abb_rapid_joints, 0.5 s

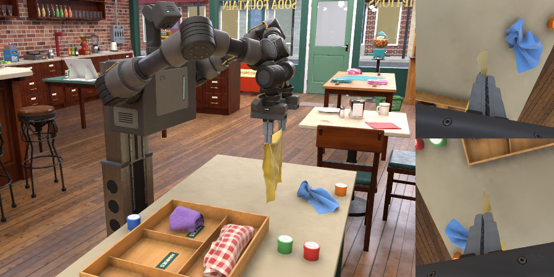R joints 119 4 -118 82 -69 32 70, 564 -70 292, 0 0 -100, -99 -13 0, 2. L joints 120 13 -116 95 -70 28 87, 540 126 290, 0 0 -100, 99 13 0, 2. Torso joints 764. Base. Camera 1060 -1307 657, -49 83 -26, 86 51 0
T_ROB_R: MoveAbsJ [119.0,3.7,-117.6,82.3,-68.8,32.3,69.8], vmax, fine, tool0;
T_ROB_R: g_MoveTo 1.6;
T_ROB_L: MoveAbsJ [119.9,13.4,-115.7,94.5,-69.7,27.7,86.7], vmax, fine, tool0;
T_ROB_L: g_MoveTo 1.9;
Set_torso [763.9];
Set_base [0.0,0.0,0.0];

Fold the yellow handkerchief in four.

T_ROB_R: g_MoveTo 4.0;
T_ROB_L: g_MoveTo 0.0;
